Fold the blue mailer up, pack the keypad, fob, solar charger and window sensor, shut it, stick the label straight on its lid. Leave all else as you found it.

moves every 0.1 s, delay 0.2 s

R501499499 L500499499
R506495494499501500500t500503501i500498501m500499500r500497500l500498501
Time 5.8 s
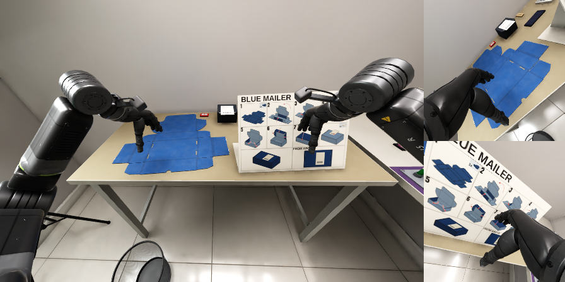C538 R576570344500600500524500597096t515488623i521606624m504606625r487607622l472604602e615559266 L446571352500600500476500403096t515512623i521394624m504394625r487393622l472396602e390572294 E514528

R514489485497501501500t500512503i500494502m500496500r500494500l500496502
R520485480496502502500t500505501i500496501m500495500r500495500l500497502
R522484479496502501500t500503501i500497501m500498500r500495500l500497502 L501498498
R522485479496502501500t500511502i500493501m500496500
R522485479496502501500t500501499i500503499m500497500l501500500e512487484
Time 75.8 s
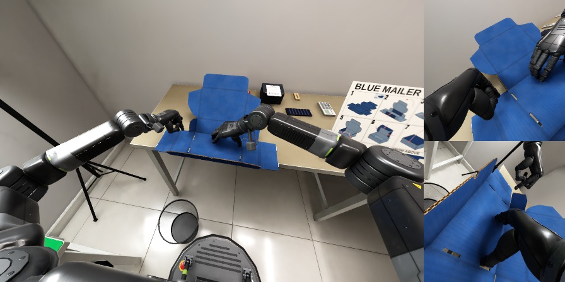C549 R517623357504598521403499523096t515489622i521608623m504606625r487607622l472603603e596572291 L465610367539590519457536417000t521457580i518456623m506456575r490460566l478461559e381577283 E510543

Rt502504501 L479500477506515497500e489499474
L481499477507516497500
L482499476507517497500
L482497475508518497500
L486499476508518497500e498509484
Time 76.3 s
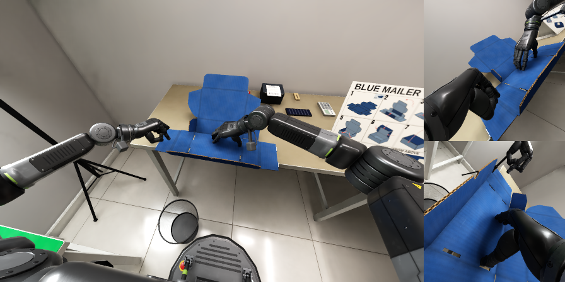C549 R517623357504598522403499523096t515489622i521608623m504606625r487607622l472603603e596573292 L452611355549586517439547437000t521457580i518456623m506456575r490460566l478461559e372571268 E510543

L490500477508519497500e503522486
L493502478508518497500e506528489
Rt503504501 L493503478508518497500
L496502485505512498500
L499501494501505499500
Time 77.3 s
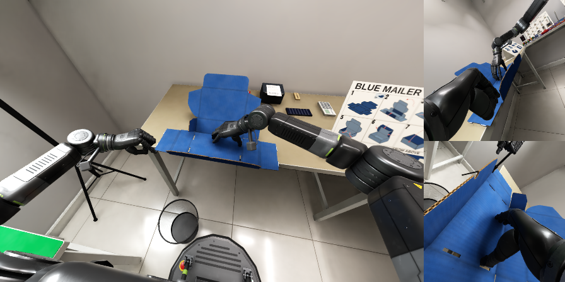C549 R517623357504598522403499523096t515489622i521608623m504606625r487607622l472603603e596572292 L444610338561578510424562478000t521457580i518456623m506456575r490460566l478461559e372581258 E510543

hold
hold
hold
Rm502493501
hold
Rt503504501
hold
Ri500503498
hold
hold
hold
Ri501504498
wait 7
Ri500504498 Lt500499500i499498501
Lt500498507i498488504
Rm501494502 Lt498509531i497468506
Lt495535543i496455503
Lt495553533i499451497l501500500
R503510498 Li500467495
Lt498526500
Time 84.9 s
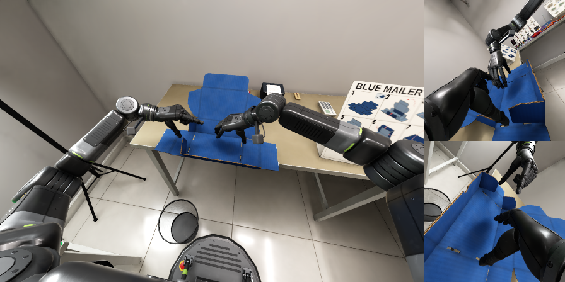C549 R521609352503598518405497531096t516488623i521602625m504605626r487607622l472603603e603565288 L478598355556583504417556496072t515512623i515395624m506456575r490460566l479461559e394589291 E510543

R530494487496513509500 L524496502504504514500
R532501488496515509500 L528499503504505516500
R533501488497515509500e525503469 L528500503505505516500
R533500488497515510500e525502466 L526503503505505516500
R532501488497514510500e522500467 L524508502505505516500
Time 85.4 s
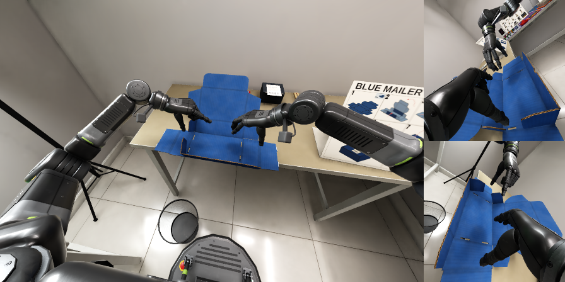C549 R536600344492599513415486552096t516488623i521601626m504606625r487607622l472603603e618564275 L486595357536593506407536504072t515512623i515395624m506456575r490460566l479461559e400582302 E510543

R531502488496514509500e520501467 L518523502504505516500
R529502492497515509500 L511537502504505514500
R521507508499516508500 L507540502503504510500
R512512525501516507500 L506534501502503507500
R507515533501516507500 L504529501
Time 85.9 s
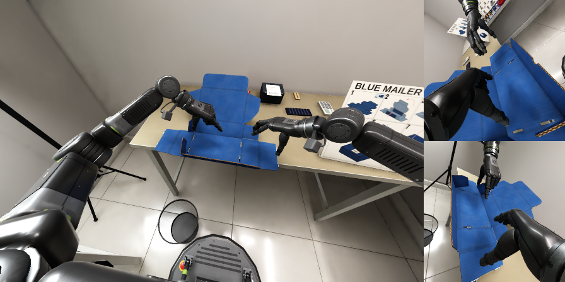C549 R550601339479597512434477571096t516488623i521601626m504606625r487607622l472603603e629565257 L495603359510599511401509514072t515512623i515395624m506456575r490460566l479461559e413579311 E510543

R507516535501516506500 L503526500
R507515534502516506500 L501519499e501506497
R506515533502517506500 L501513498e500503498
R507515533502517506500 L500511499
R506514531502516506500 L499510499
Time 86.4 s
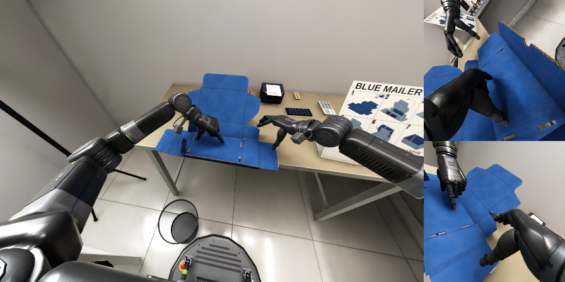C549 R557608354471593520462469587096t515488623i521601626m504606625r487607622l472603603e626571260 L498621360502599513402500518072t515512623i515395624m506456575r490460566l479461559e417584311 E510543

R504509520502510504500 L499509499
Li501500500
Lt500498501
Lt501497501
hold
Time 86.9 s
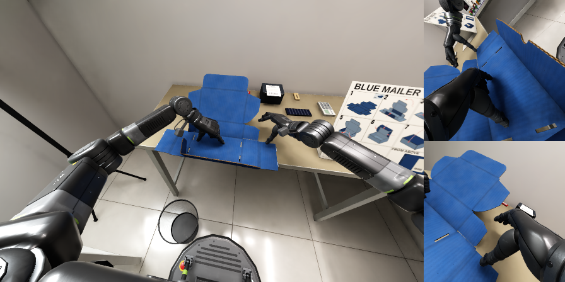C549 R560615369468590530487464592096t515488623i521601626m504606625r487607622l472603603e621579265 L499624361503599514402501518074t515514622i514395624m506456575r490460566l479461559e417585311 E510543

Li502498500
R499499501 Lt501495502
R499499502
Lt501495502
Lt501495502
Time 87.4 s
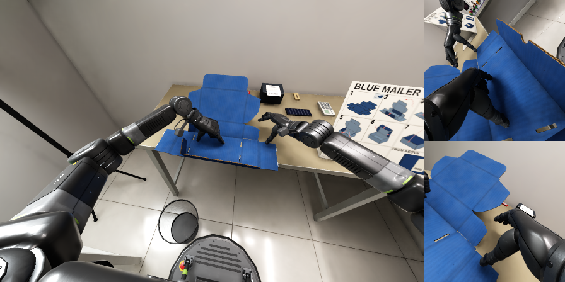C549 R560615369468590531487464592096t515488623i521601626m504606625r487607622l472603603e621579265 L499624361503599514402501518074t515514622i515394624m506456575r490460566l479461559e417585311 E510543

hold
Lt501495502
Ri500505498
Rt518510502i501508497m500504500r500501499 Lt501494502
R499499500t548540496i503525488m500514497r499509497l498503498
Rt559570478i505538476m500528492r498516493l495507495
Rt536588459i505535474m500536484r496530483l491514489
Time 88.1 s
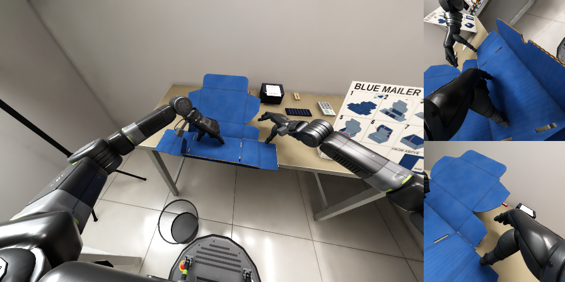C549 R560615369468590531487464592096t519490624i521602625m504607625r487607622l472603603e620579266 L498624361503599514402500517073t515513623i515394623m506456575r490460566l479461559e417585311 E510543

Rt494581454i503517485m500531481l490516487 Lt501494502i501501500
Ri501505494m500514489r498514489l492514486
Rt481520489m500505495r499505495l496508491
Rt493501502i496488511m500490508r499500500 Lt501493502
Rt497485510i491458527m500453520r500478513l500492505
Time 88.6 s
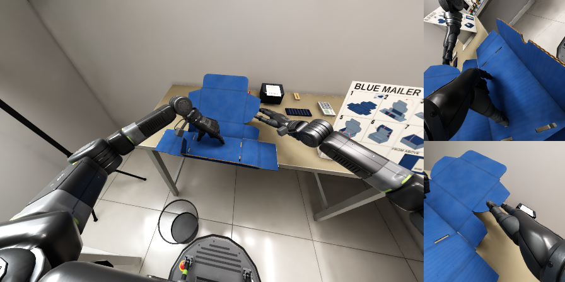C549 R560615369468590531487464592032t565598576i526641600m504649606r483638605l462618591e620579266 L498624361503599514402500518073t515513623i515393623m506456575r490460566l479461559e417584311 E510543

Rt490471513i491426527m501409502r504426512l506456515 Li501503501
Rt478460508i495426514m502410463r507406476l514425494 Li501505502
Rt469458496i500448500m502445452r506431449l514433467 Li502507502
R500499500m501484468r503474453l518467460 Li502509503
Rt485482497i501490497l507494477 Lt502492502i502510503
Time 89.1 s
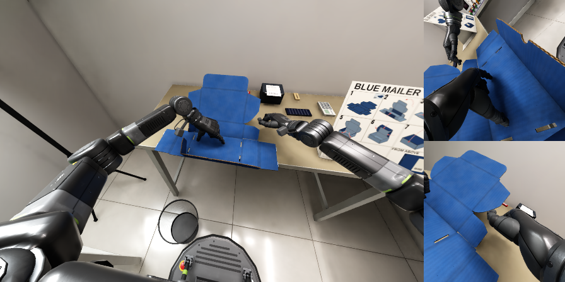C549 R560615369468590531487464592000t547576588i516573629m505560610r487567614l460571604e620579266 L498624361503599514402500518074t515513623i515393623m506456575r490460566l479461559e417584311 E510543

Rt493493499m500499495r500500494l501500491 L498509499t501491503i501511504
Rt497497499i500496499l500500495 Li501513504
Rt499499498 Lt501490503i501514503
Ri500499500l500500498
R500502502495502502500i500501500 Lt501490503i502513503
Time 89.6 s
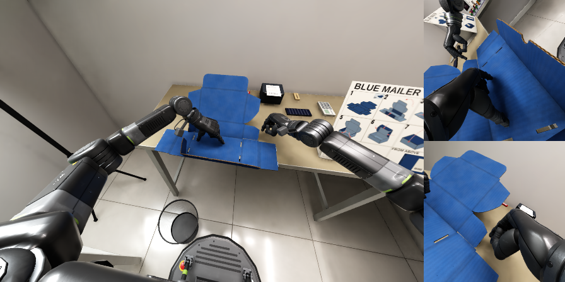C549 R560615369468590531487464592000t522545582i518548624m506543575r490541566l478539562e620579266 L499624361503599514402501518073t515514622i515395624m506456575r490460566l479461559e417585311 E510543

R500505504490505505500 Lt501489503
R500506506487507507500
R501506507486507507500
R501506507486507507500i499502501 Lt501488503
R500507506486506507500e492495513
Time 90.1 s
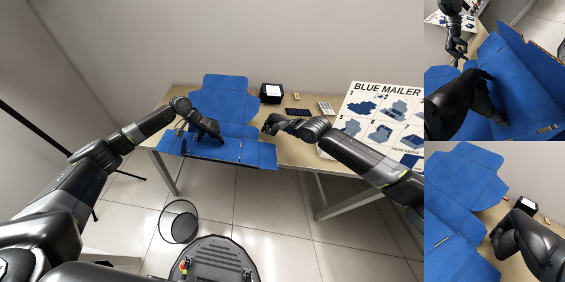C549 R560617370464591522495475597000t521544581i518546624m506543575r490541566l478539560e618579269 L499624361504599514402501518073t515514622i515396624m506456575r490460566l479461559e417585311 E510543

R497506505486507508500
R491507504487508509500
R487506504488508509500 Lt501487503
R486506503489507509500 Lt501487504
R486494491495504505500 Li501513503
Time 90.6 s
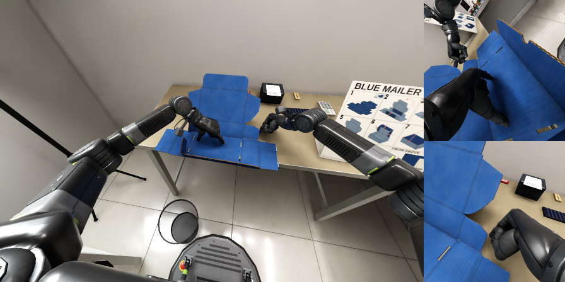C549 R558620373451587504510501599000t521545581i517548625m506543575r490541566l478539560e613577275 L499623361504599514402501518073t515514622i516396624m506456575r490460566l479461559e417585311 E510543

R488478475503500499500
R487472470509498493500
R482476476512496489500i500499500 Lt501487503
R475482486513496487500
R471486492513497486500i500497499
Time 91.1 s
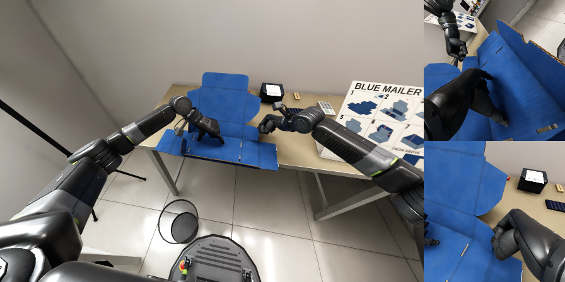C549 R552616367447585502516507599000t521545581i517549625m506543575r490541566l478539560e616576273 L499623361503599514402501518072t515513623i515396624m506456575r490460566l479461559e417584311 E510543

R470491496513500487500e488502512
R471495499513502487500i500499500
R472499503513503489500
R472503507513503492500
R475507510512503495500
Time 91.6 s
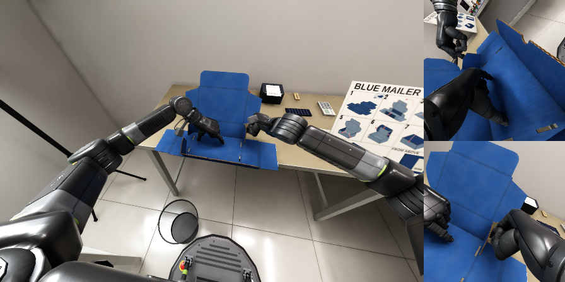C549 R538609362471592525511477597000t521545581i517547624m506543575r490541566l478539560e612577277 L499624361503599514402501518071t515512623i515396624m506456575r490460566l479461559e417585311 E510543

R479510513510503497500 Lt501489503
R484514515509503498500 Lt501490503
R487514515509503499500i500501500e482515505 Lt501491502
R497504503503501500500e496502501
R510489488493498501500i500501500
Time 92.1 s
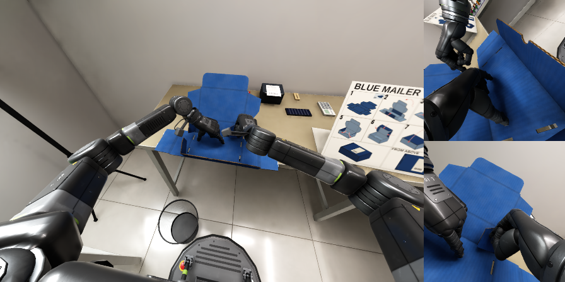C549 R527612369481587545513457589000t521545581i517546624m506543575r490541566l478539560e600586283 L499624361503599514402501518071t515512623i515396624m506456575r490460566l479461559e417585311 E510543

R523483481489496502500 Lt502492502
R531486482489495502500i500502501 Lt501493502
R535492484492494501500i500501501
R537496485495493501500i500498500 Lt501494501
R530500480500490502500i500499500e534488468
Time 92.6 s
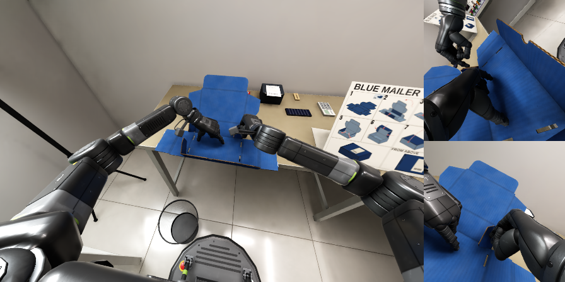C549 R533610364478590537511465593000t521545581i518547624m506543575r490541566l478539560e607581280 L499624361504599514402501518071t515513623i515397624m506456575r490460566l479461559e417585311 E510543

R522501474504486503500
R516502471506484503500
R514502471506485503500 Lt502495501
R510501480505489502500
R504501492
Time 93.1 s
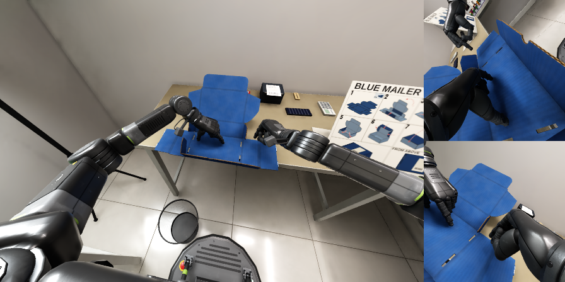C549 R547609351468589533492463593000t521545581i517547624m506543575r490541566l478539560e625575261 L499623361503599514402501518071t515512623i515396624m506456575r490460566l479461559e417584311 E510543

Li502512503
R499500501
hold
hold
hold
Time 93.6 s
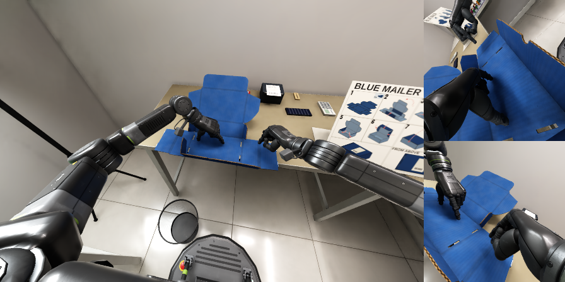C549 R550609346463587533484459590000t521545581i518547624m506543575r490541566l478539560e629574254 L499623361503599514402501518071t515512623i515397624m506456575r490460566l479461559e417584311 E510543

R499500501
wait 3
Rt499500501i499503501
Rt499500512i498516504
Rt497485535i497536504
Rt495458542i498544501
Rt496448529i500542496l501500500
Rt497458509
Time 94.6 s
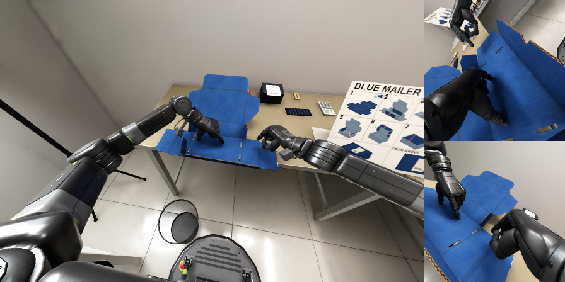C549 R550609346463587533484459590003t519539605i515572629m506543575r490541566l478539560e629574254 L499623361503599514402501518071t515512623i515397624m506456575r490460566l479461559e417584311 E510543

Rt499479498
Rt499492498
hold
hold
hold
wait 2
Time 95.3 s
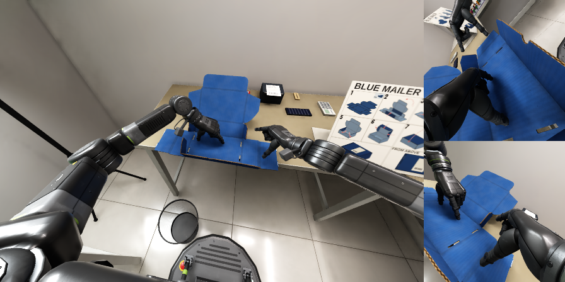C549 R550609346463587533484459590071t515488623i515605624m506543575r490541566l478539560e629574254 L499623361503599514402501518071t515512623i515397624m506456575r490460566l479461559e417584311 E510543

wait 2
Lt502496500
R500500501499500501500
R501501507497501506500
R502501514494502512500 Lt502495501
R502501517493503516500
R501502518492504516500
R501504517492504516500
